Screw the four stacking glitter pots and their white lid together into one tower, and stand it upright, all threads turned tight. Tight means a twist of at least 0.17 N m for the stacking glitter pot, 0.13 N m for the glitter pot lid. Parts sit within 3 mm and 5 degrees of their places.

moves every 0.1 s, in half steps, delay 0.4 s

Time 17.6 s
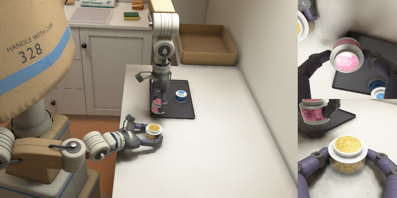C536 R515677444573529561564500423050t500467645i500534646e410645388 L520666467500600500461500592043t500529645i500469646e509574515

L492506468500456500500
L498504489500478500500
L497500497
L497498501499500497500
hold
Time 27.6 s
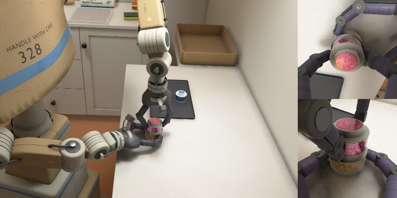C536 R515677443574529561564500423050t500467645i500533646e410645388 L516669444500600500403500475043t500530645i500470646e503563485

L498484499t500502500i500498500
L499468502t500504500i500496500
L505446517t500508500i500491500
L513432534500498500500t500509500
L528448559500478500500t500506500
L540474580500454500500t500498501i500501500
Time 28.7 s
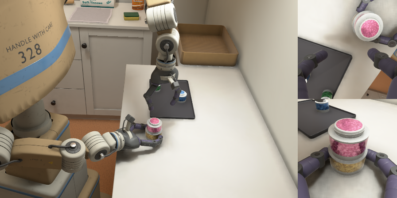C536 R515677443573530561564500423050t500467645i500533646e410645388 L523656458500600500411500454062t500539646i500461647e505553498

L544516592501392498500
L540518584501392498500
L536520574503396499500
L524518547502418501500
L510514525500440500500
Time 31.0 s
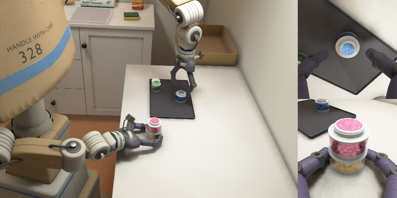C536 R515677444573530561564500423050t500467645i500533646e410645388 L544667497500600500561500421058t500538646i500462647e507570528

L496508499t500495500i500505500
Lt500495500i500506500
Lt500495500i500506500
Lt500495500i500506499
Lt500495500i500506499
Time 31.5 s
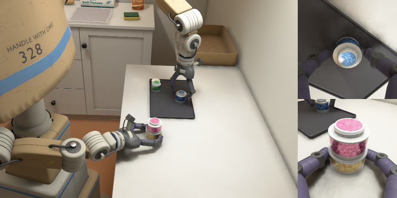C536 R515677444573530561564500423050t500467645i500533646e410645388 L544674497500600500561500421052t500534646i500466647e508575526

Lt500494499i500510498
Lt500482494i500528490
Lt500471487i500543478
Lt500467485i500546475
Lt500467485i500547475
L498488499
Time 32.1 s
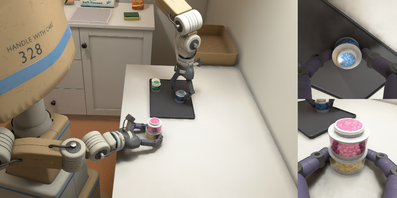C536 R515677444573530561564500423050t500467645i500533646e410645388 L544674497500600500561500421040t500528646i500471647e508575526

L497478497500496500500
L490466486500478500500
L482458473500454500500
L475462457500424500500
L470468447500402500500
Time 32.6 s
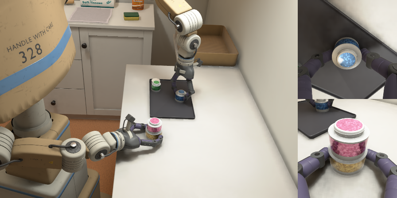C536 R515677444573530561564500423050t500467645i500533646e410645388 L544674497500600500561500421037t500526645i500473646e508575526

L467476442500392500500e508496471
L466478439500390500500e504484463
Re504498499 L465478441499390502500e506482460
L467480444499392502500e503486461
L467482442500390500500e504490459
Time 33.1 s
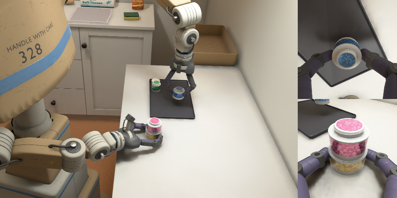C536 R515677444573530561564500423050t500467645i500533646e410645388 L540665489501600500592500461036t500526645i500473646e508573526

L467484442500390500500e503484456
L466484439500388500500e501484454
L468482440500392500500e499486453
L465484441499390502500e496492450
L467484442500390500500e496490452
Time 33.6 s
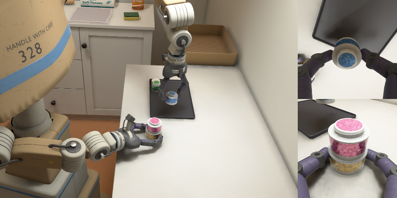C536 R515677444573530561564500423050t500467645i500533646e410644388 L532661474500600500583500556036t500526645i500473646e509569517

L466486439500390500500e493492447
L465488441498392499500e490488450
L469490444498390499500e491498454
L472494452500394500500e490500456
L482498468500412500500e492506468
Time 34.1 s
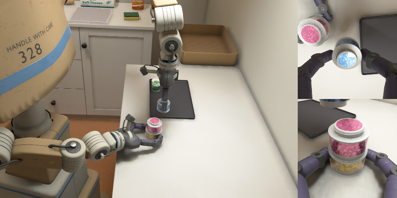C536 R515677444573530561564500423050t500467645i500533646e410645388 L523657458500600500495500600036t500526645i500473646e508565504

L491506484498438499500e495512483
Re504498499 L496504494498464499500e499512496
L496500501
hold
hold
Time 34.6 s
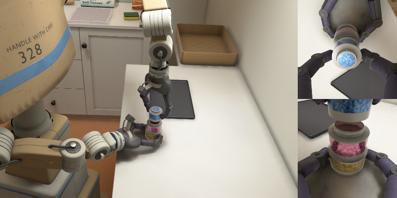C536 R515677444573530561564500423050t500467645i500533646e410645388 L516656445500600501421500561036t500526645i500473646e506564492

hold
L498496499500500500500
L499498502
L499502504
L500506506
L499508504
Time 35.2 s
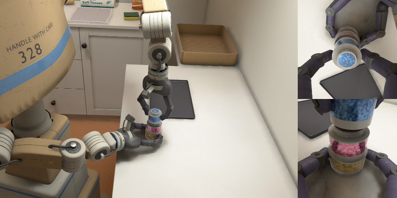C536 R515677444573530561564500423050t500467645i500533646e410645388 L516657444500600500409500542036t500526645i500473646e506566492

L497508501
L497506501
L497502501500512500500
L499500502500536500500
L500500500500566500500
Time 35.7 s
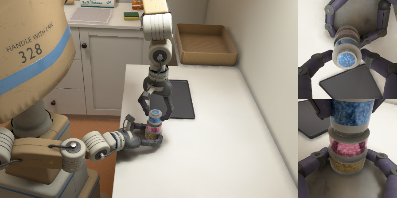C536 R515677444573530561564500423050t500467645i500533646e410645388 L516659445500600500409500542036t500526645i500473646e506567492

L500500500500592500500
L500500500501612498500e492474487
L500500500501616498500
L501500498500620500500
L501500498500618500500
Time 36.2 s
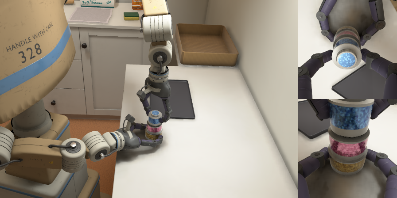C536 R515677444573530561564500423050t500467645i500534646e410645388 L516660445500600500429500570036t500526645i500473646e506566492

L499500497500618500500
L498500499500616500500
L499500497500618500500e497496490
L497500497500620500500e500506494
L496500499500620500500
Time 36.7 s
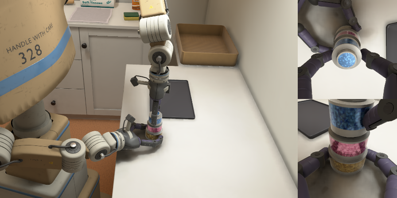C536 R515677443573530561564500423050t500467645i500534646e410645388 L517660444500600500527500596036t500526645i500473646e504560489

L496500499501616498500e499506496
L496500499501620498500
L496500499500618500500e499500497
L496500499500618500500e499500497
L496500501500618500500e501506498
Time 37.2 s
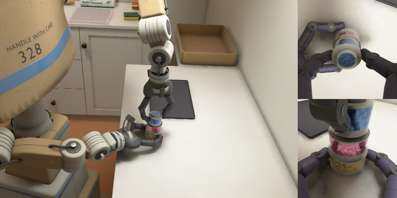C536 R515677443573529561564500423050t500467645i500534646e410645388 L517660444500600500597500523036t500526645i500473646e503558487

L496500501500618500500
L496500501500620500500e501506498
L496500501500618500500e503508503
L497500501500618500500
L497500503500618500500e500500500
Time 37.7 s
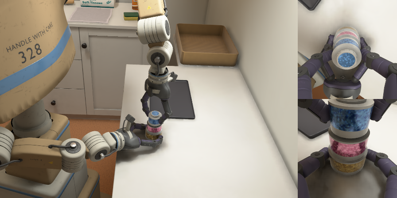C536 R515677443573530561564500423050t500467645i500534646e410645388 L516660444500600500567500425036t500526645i500473646e503558487

L497500503500620500500e504510506
L497500503500620500500e504510506
L499500504500618500500
L499500502500604500500t500483494i500526491
L497500501500582500500t500499500i500501500
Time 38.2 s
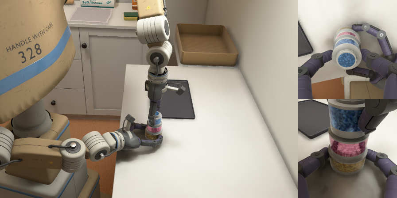C536 R515677443573529561564500423050t500467645i500534646e410645388 L516660444500600500466500406036t500526645i500473646e503557487

L497500501500552500500t500502500i500498500
L497500501500524500500t500504500i500496500
L497498501500494500500t500506500i500495500
L498498499500466500500t500507500i500494500
L498498499500434500500t500504500i500497500
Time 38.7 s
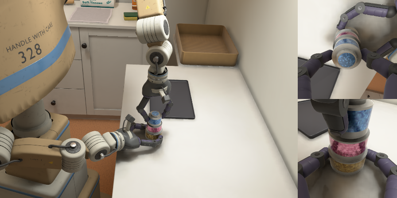C536 R515677444573530561564500423050t500467645i500533646e410645388 L516660444500600500405500469039t500527645i500471646e502556486

L498498499500404500500
L498496499500388500500
L496498499500382500500
L499498497501382498500
L499496497501380498500
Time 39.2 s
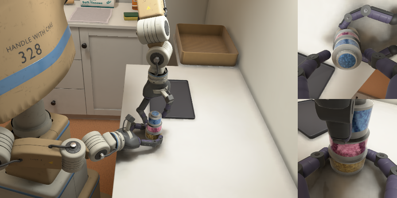C536 R515677444573530561564500423050t500467645i500533646e410645388 L516661444500600500418500443053t500535645i500465646e503557487

Rt500533488i500451476 L498496499500380500500
L498498499500382500500
L499498502500382500500
L499498502500384500500e503512503
L497498501500382500500e501500498
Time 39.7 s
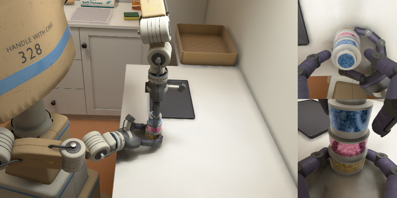C536 R515677443573530561564500423050t500467645i500533646e410645388 L516660444500600500511500401053t500535645i500466646e505564490

Re504500499 L496496499501380498500e499500496
L498498499501384498500e499500496
L497498501500382500500e497500497
L497496501500380500500t500496500i500505500e499500497
L497498501500380500500e501500498
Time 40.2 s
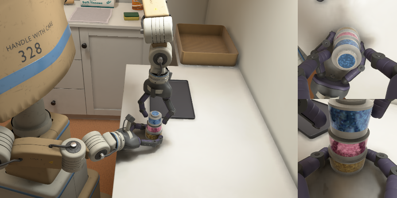C536 R515677444573529561564500423050t500466645i500533646e410644388 L516660444500600500594500465053t500535645i500466646e506568491

L497498501500394500500t500496500i500505500
L498496499500418500500t500496500i500505500
L497498501500448500500i500505500
L497498501500476500500t500496500i500505500
L497498501500508500500t500495499i500509498
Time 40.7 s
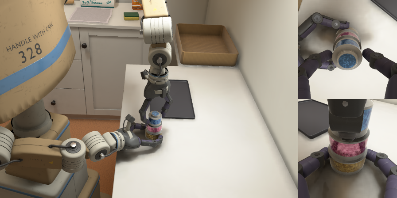C536 R515677444573530561564500423050t500466645i500533646e410645388 L516660444500600500575500566046t500532645i500469646e506568491

L497498501500536500500t500482494i500527490
L498498499500564500500t500471488i500542479
L498498499500594500500t500468486i500545476
L497496501500610500500t500468486i500545476
L497496501500614500500
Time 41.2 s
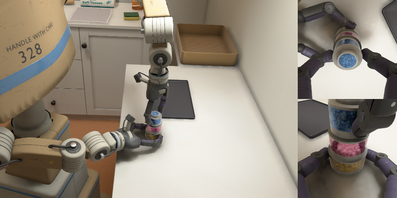C536 R515677444573530561564500423050t500466645i500533646e410645388 L516661444500600500557500582039t500529646i500473647e506570492

L497496501500618500500
L498496499500616500500e493472489
L498498499500616500500
L498496499500614500500
L497496501498616499500
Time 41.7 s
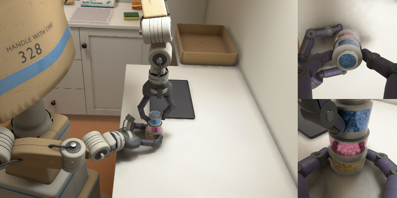C536 R515677444573529561564500423050t500466645i500533646e410645388 L516661444500600500600500506036t500527645i500474646e505566490

L497496501498618499500
L497498501500614500500e496492494
L498496499500614500500e501506498
L498496499500614500500e502508501
L500496500500614500500e500500500
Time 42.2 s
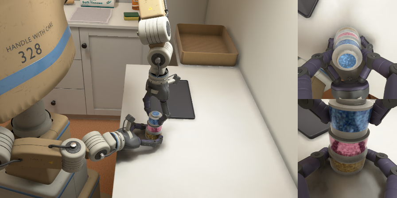C536 R515677443573529561564500423050t500466645i500533646e410645388 L516661444500600500554500416036t500527645i500474646e503559488

L497498501500614500500e499500497
L497496501500616500500e500500500
L498496499500608500500e500500500
L498496499500594500500
L498496499500574500500
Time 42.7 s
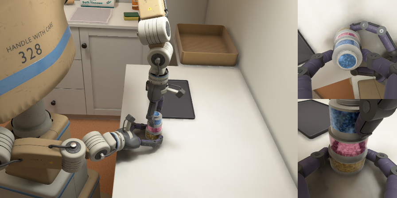C536 R515677443573530561564500423050t500467645i500534646e410645388 L516661444500600500453500412036t500527645i500474646e503558487

L498496499500550500500
L498496499498528499500
hold
hold
Lt500476491i500536484
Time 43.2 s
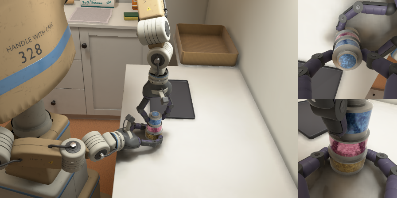C536 R515677443573529561564500423050t500466645i500533646e410645388 L516661444500600500403500475036t500527645i500474646e502557486

Lt500491498i500513497
L498488506t500501500i500499500
L499480515500498500500t500503500i500497500
L499480540500478500500t500505500i500496500
L500486568502454501500t500508500i500491500
L501494587500424500500t500509500i500493500e523508586
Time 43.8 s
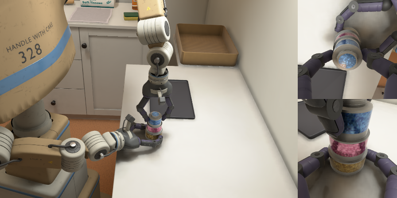C536 R515677443574529561564500423050t500466645i500533646e410645388 L516661444500600500402500482038t500528645i500473646e502556486

L501500594500400500500t500501501i500498500e522524599
L501504594500392500500
L502504592502390501500
R498496499 L501504589502390501500
L500506591502388501500
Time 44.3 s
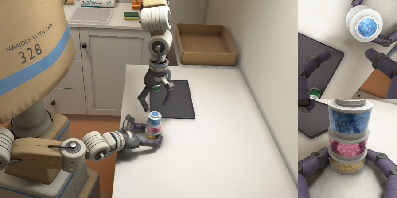C536 R515677444573530561564500423050t500466645i500533646e410645388 L517658459500600499418500443056t500538645i500465646e505554500

L502506592500388500500
L502506592500386500500
L501506589502390501500e477514579
L501508587502390501500e473512571
L501510583502388501500e471516566
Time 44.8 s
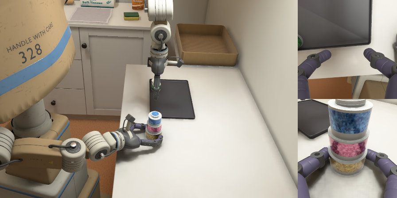C536 R515677444573530561564500423050t500466645i500533646e410645388 L518660484500600500506500400052t500534646i500466647e507560525

L499512574502392501500e471518558
L499512551501410498500e479518535
L500510523501436498500
L499506508502466501500
hold
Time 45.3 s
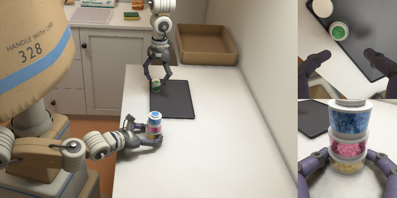C536 R515677444573530561564500423050t500466645i500533646e410645388 L519663508500600500589500454051t500534646i500466647e500565547

hold
L496496499501500498500
hold
hold
L499502497
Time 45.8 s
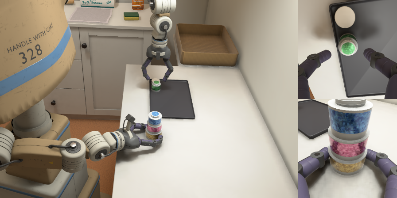C536 R515677444573530561564500423050t500466645i500533646e410646388 L519665513500600500600500492051t500534646i500466647e497567553

L499510497
L498520499
L498526499
L498528499
L498524499t500495500i500505500
